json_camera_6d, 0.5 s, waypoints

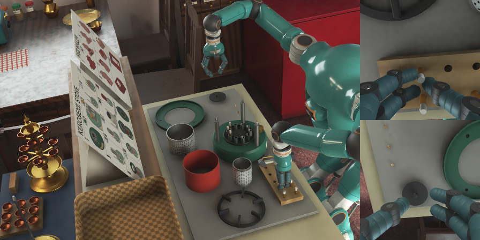R 155 -213 2005, 10 79 60, -98 20 -9, 25, tips 0 -22 146, 12 20 147, -12 20 147. L 362 225 1622, 12 79 60, -12 -59 80, 3, tips 0 11 145, 12 -11 147, -12 -6 146. Base. Camera 1245, -11 -79 -60
{"right": {"position": [0.155, -0.213, 2.005], "rotation": [0.193, 0.578, -0.793, -0.976, 0.196, -0.095], "gripper": 0.025, "thumb": [0.000, -0.022, 0.146], "index": [0.012, 0.020, 0.147], "middle": [-0.012, 0.020, 0.147]}, "left": {"position": [0.362, 0.225, 1.622], "rotation": [-0.986, 0.162, -0.023, -0.115, -0.586, 0.802], "gripper": 0.003, "thumb": [0.000, 0.011, 0.145], "index": [0.012, -0.011, 0.147], "middle": [-0.012, -0.006, 0.146]}, "base": [0.000, 0.000, 0.000]}

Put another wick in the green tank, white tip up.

{"right": {"position": [0.155, -0.213, 2.005], "rotation": [0.193, 0.578, -0.793, -0.976, 0.196, -0.095], "gripper": 0.025, "thumb": [0.000, -0.022, 0.146], "index": [0.012, 0.020, 0.147], "middle": [-0.012, 0.020, 0.147]}, "left": {"position": [0.359, 0.204, 1.607], "rotation": [-0.986, 0.163, -0.023, -0.115, -0.586, 0.802], "gripper": 0.000, "thumb": [0.000, 0.005, 0.144], "index": [0.012, -0.006, 0.146], "middle": [-0.012, -0.006, 0.145]}, "base": [0.000, 0.000, 0.000]}
